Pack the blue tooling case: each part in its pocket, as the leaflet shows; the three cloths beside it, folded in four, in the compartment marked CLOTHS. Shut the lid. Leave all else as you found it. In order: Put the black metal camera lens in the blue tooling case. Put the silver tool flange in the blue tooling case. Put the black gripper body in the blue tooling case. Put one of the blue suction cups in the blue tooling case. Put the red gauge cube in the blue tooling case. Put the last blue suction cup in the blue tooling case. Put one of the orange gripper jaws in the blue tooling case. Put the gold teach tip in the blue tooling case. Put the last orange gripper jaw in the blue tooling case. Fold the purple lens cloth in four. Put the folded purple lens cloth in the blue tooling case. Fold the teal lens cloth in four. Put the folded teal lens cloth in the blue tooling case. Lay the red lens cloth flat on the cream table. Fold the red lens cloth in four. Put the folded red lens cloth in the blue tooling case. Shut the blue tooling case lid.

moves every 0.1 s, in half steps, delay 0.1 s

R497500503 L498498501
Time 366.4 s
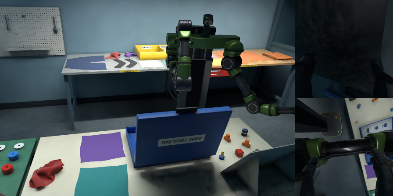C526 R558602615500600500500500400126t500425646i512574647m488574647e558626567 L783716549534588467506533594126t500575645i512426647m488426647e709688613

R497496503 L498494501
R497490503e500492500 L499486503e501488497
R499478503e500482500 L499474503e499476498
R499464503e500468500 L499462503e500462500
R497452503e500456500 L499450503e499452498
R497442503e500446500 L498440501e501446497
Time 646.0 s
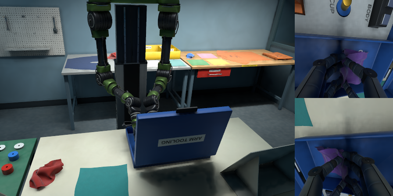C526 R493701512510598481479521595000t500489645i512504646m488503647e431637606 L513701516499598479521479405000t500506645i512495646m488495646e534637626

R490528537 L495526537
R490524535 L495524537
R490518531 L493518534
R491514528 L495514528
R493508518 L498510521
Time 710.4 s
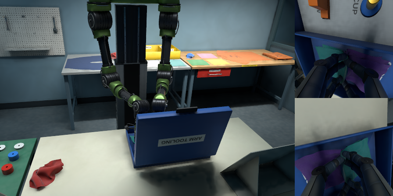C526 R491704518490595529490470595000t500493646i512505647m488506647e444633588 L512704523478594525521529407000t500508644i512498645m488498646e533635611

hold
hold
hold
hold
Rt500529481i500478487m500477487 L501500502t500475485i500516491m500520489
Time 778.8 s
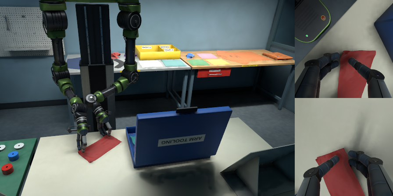C526 R411708504500593462449532580022t500480646i512519647m488518646e357636607 L441709542523596483576471442022t500520645i512481647m488481647e474637620

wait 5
R500486500t500495500i500505500m500506500 L501488502t500506500i500494500m500494500
R501472502t500493500i500507500m500508500 L500474500t500507500i500493500m500493500
R502454504500502500500 L502454499500502500500
R501442506502506499500 L502442495501506502500
R506438513507516497500m500501500 L509442485503514503500
R510440517511526495500 L514446472506524504500
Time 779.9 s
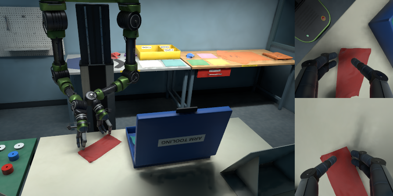C526 R412702504499593463450532580035t500473646i512525647m488526646e356636609 L441703542523596483575471441035t500527645i512475647m488475647e475637621

R514446522515536493500 L521450458509534505500
R514450522516538493500 L525452449511540504500
R512462521515534493500 L528452444511542506500
R507476515 L527454447511542506500
R503490507504510498500 L519466463506530504500
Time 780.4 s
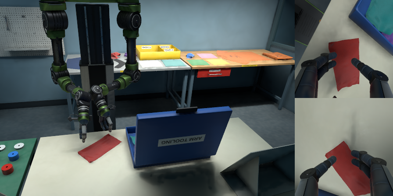C526 R414691509497596472471525592036t500473646i512526647m488526646e356636606 L445692533515598485560479423036t500527645i512474647m488474647e477637624

L509480481
R501498502
hold
hold
L499500503500500500500
R499498503 L503498501500502500500
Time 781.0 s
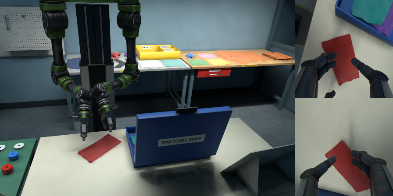C526 R414690509496597474475524594036t500473646i512526647m488526646e356636606 L447688528512598486550482415036t500527645i512474647m488474647e476637625

R500496504500502500500 L505494496501506502500
R500492504502504499500 L510488489503510503500
R501488506504508498500 L515480480504518505500
R500480509505512498500 L521474473506524504500
R500474511510518498500 L527470466507530506500
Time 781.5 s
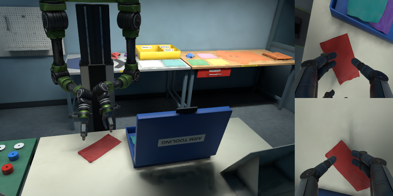C526 R414689510496597476478523595036t500473646i512526647m488526646e356636605 L449686526509599488544485411036t500527645i512474647m488474647e476637625

R502466514512524497500 L528468464507532506500
R504460518515530495500 L527466462507532506500
R507456521517534494500 L523466463507530506500
R509456525517538494500 L520468462506528504500
R513456525516538493500 L516468462508528503500
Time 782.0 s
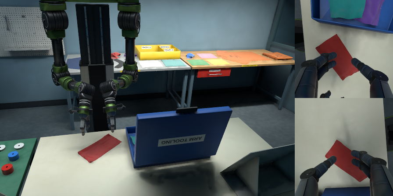C526 R415682513495599486498514599036t500473646i512526647m488526646e358637602 L454680518503600493524492403036t500527645i512474647m488474647e474637622

R514462527516538493500 L514470463510528502500
R515466524514536492500 L511472466510524502500
R515472524513534494500 L508478470507522501500
R513476518509526496500 L505482478505516502500
R510482513507520497500 L504486485504512500500
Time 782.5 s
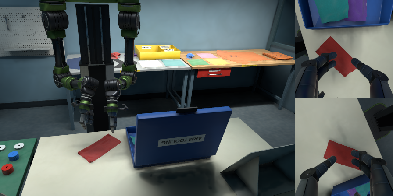C526 R418674518499600497525503597036t500473646i512526647m488526646e363637597 L457674510500600499505499400036t500527645i512474647m488474647e471637613

R506490508 L503490492
R502494505502506499500
L500498500
hold
hold
hold
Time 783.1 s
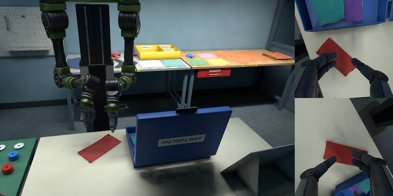C526 R419673520500600500531500595036t500473646i512526647m488526646e365637595 L457673509500600500502500400036t500527645i512474647m488474647e471637609

R498500501 L496500502
R496500502 L494500501 B500502500
R492500501 L491498500 B500503500
R492498501 L491498500 B500504500
R489498500 L491498500 B500505500
R486498498 L487498499 B500506500
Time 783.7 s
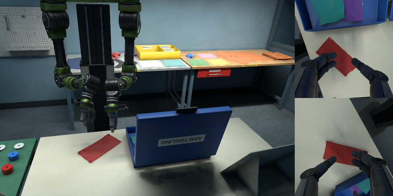C526 R419673520500600500531500595036t500473646i512526647m488526646e365637596 L457673509500600500502500400036t500527645i512474647m488474647e472637609

R484500498 L484498498 B500507500
R481500497 L481498497 B500508500
R479498498 L479498496 B500509500
R477498497 L479498496 B500510500
R476498495 L475500498 B500510500
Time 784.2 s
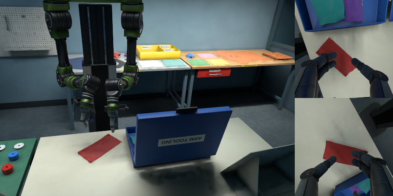C526 R419673520500600500531500595036t500473646i512526647m488526646e368637598 L457673508500600500502500400036t500527645i512474647m488474647e475637608

R474500496 L474500496 B500511500
R472500495 L472500495 B499512500
R469500494 L469498494 B499513500
R467498495 L468498497 B500513500
R465498496 L467498495 B500514500
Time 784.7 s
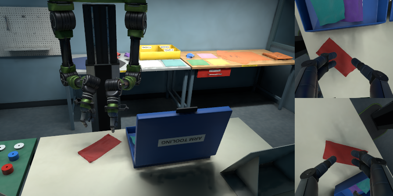C526 R420673520500600500531500595036t500473646i512526647m488526646e372637602 L457673509500600500502500400036t500527645i512474647m488474647e480636608

R464498494 L464500494 B500515500
R464500494 L464500492 B500515500
R464498492 L462498493 B500515500
R462498493 L462498493 B500516500
R458498495 L460498494 B500517500
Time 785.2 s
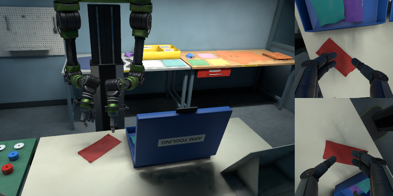C526 R420673520500600500531500595036t500473646i512526647m488526646e378637606 L458673509500600500502500400036t500527645i512474647m488474647e485635606

R460500494 L458498495 B500517500
R459500492 L459498492 B500517500
R459498492 L457498493 B500517500
R457498493 L457500493 B500518500
R456498494 L457498493 B500518500
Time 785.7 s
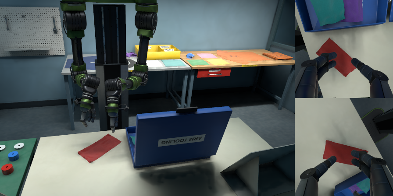C526 R420673520500600500531500595036t500473646i512526647m488526646e387637611 L458673509500600500502500400036t500527645i512474647m488474647e491634604

R457500493 L457498493 B499518500
R457498493 L457498493 B499517501
R457498493 L457498493 B500517501
R457498493 L457500493 B500517500
R458500490 L458500490 B500517500
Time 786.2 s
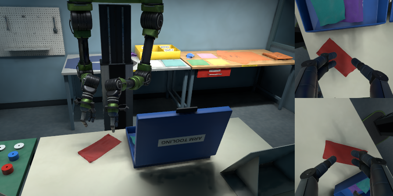C526 R420673520500600500531500595036t500473646i512526647m488526646e397636616 L458673509500600500502500400036t500527645i512474647m488474647e496633602

R459500492 L459498492 B500517500
R460498494 L460498494 B500517500
R460498494 L460498494 B500517500
R461498496 L463498495 B500516500
R462498493 L462498493 B500515500
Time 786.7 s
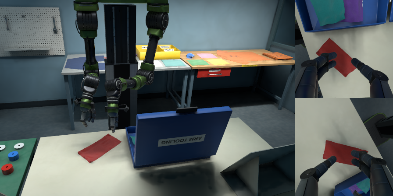C526 R420673520500600500531500595036t500473646i512526647m488526646e407636619 L458673509500600500502500400036t500527645i512474647m488474647e501631600

R464500492 L464498492 B500515500
R464500494 L464498494 B500514500
R467498495 L467498495 B500514500
R469498494 L470500496 B499513500
R472498495 L472498495 B499512500
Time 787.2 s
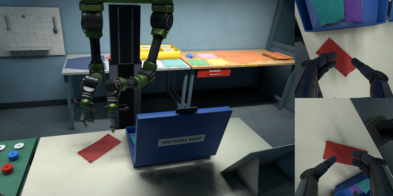C526 R420673520500600500531500595036t500473646i512526647m488526646e416636620 L458673509501600500502500400036t500527645i512474647m488474647e504629598

R472498497 L472498497 B500511500
R472498497 L472498497 B500511500
R476498495 L474498496 B500510500
R479498496 L479498496 B500509500
R481498497 L481498497 B500508500
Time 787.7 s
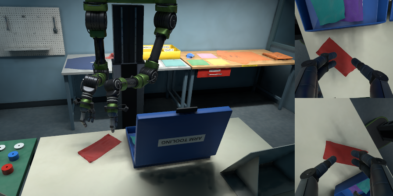C526 R419673520500600500531500595036t500473646i512526647m488526646e423636621 L457673509500600500502500400036t500527645i512474647m488474647e506626597

R482498499 L483498497 B500507500
R485498500 L484498498 B500506500
R487498499 L487498499 B500506500
R488500499 L489500500 B500505500
R493498499 L494498501 B500503500
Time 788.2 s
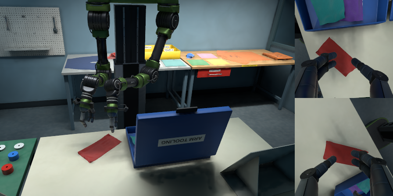C526 R419673520500600500531500595036t500473646i512526647m488526646e428637621 L457673509500600500502500400036t500527645i512474647m488474647e507625596

L496498500 B500502500
R496498502
hold
hold
hold
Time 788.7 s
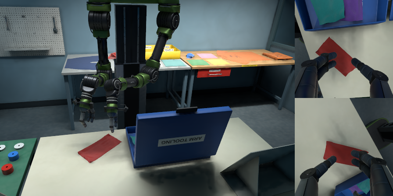C526 R419673520500600500531500595036t500473646i512526647m488526646e429637621 L457673508500600500502500400036t500527645i512474647m488474647e508624595

hold
R505504502500502500500t500501500i500499500m500499500 L499506503500504500500t500499500i500501500m500501500
R508514503499506498500 L495514502500508500500t500495499i500504499m500504499
R512528503498510496500 L486528502500518500500t500498500i500502500m500502500
R516542506498514496500 L478540501498526501500t500500501i500500501m500500501
R520554506498518495500 L470554502498534501500i500499500m500499500
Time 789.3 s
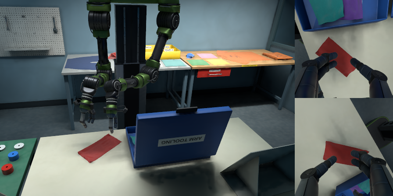C526 R419675520501600500534500594034t500474646i512525647m488525646e429637621 L455675508500600500497501400030t500524645i512477646m488477646e507624595

R525564506496522495500 L466564502498540501500t500501500i500499500
R527570506495526494500 L463570501500544500500
R527574506495526494500 L462574499501544502500
R525576506497524493500 L465576500499540503500
R523578507498522495500 L470574500499536503500
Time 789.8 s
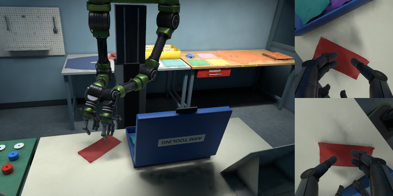C526 R424688520505600497549500587034t500474646i512525647m488525646e428636624 L448689508501600501469501405033t500526645i512476647m488476646e505622593

R518572505498516496500 L479568503499526503500
R511562504 L487560501501516502500
R505552502499504498500 L495552502
R503546503 L499544503500502500500
R502536504 L501536502
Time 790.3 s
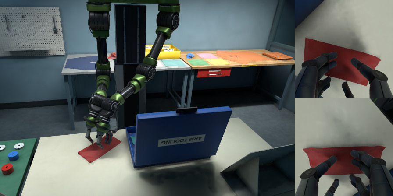C526 R427703521507600495558500582034t500474646i512525647m488525646e427636623 L443703508500600501453501412033t500526645i512476647m488476646e501618588

R501528502500500500500 L502528504
R501520502 L501520502
R501516502 L502516504
hold
hold
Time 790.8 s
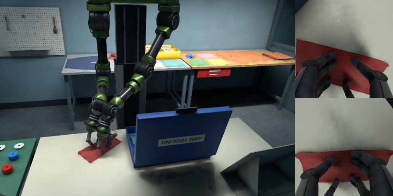C526 R427710521507600496558499582034t500474646i512525647m488525646e427636622 L443710508500600501453501412033t500526645i512476647m488476646e498614584

hold
Rt500500499
Ri500499500
hold
Rt500504500i500495500m500495500 Lt500496500i500505500m500504500
hold
Rm500495500 Lt500496500i500505500m500504500
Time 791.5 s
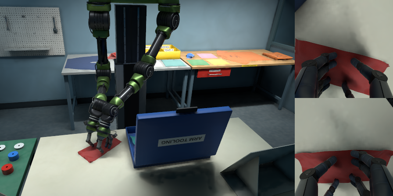C526 R427710521507600496558499582033t500475645i512524646m488524646e427636622 L443710508500600500453501412032t500525645i512476647m488476646e498613584

Rt500504500i500496500m500495500 Lt500496500i500505500m500504500
Rt500504500i500496500m500495500 Lt500496500i500505500m500504500
R501502502t500504500m500495500 Lt500496500i500505500m500504500
Rt500504500i500496500m500495500 Lt500496500i500505500m500504500
Rt500504500m500495500 Lt500496500i500505500m500504500
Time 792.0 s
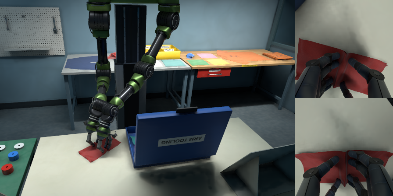C526 R427710521507600496558499582020t500481645i512519646m488516646e427636622 L443710508500600500453500412019t500519645i512483646m488483646e498613584

Rt500504500i500497501m500495500 Lt500496500i500505500m500504500
Rt500504500i500497501m500495500 Lt500496500i500505500m500504500
Rt500504501i500496501m500495500 Lt500496500i500505500m500504500
Rt500504500i500496500m500495500 Lt500496500i500505500m500504500
Rt500505500i500495500m500495500 Lt500496500i500505500m500504500
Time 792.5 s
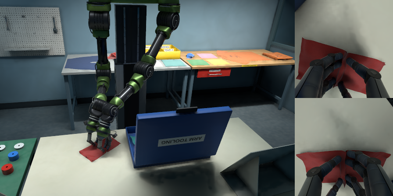C526 R427710521507600496558499582009t500486645i512515646m488509647e427636622 L443710508500600500453500412007t500513645i512490646m488488646e498614584

Rt500505500i500495500m500495500 Lt500496500i500505500m500504500
Rt500505500m500494500 Lt500496500i500505500m500504500
Rt500506500i500496501 Lt500495500i500506500m500505500
Rt500504499i500495500m500494499 Lt500495500i500502500m500505500
Rt500501499i500494500m500497498 L503504503t500499499i500501499m500506499
